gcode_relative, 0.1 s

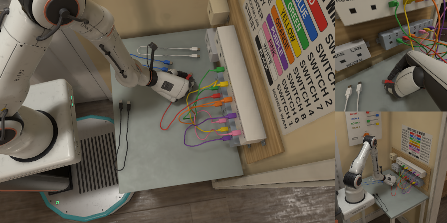R 637 162 19, 53 43 -73, 61 -79 -2, 0, tips 22 50 176, 23 81 178, 9 62 94, -14 58 83, -30 58 75. Camera 451 -270 920, 7 32 -95, 97 -24 -1

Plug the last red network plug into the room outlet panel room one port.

G91 G1 X-0.1 Y-0.2 Z2.8
M100 (thumb) 0.0 2.0 -1.0
M100 (index) 0.0 -1.0 -1.0
M100 (middle) 0.0 0.9 -1.1
M100 (little) -0.1 0.3 -0.9
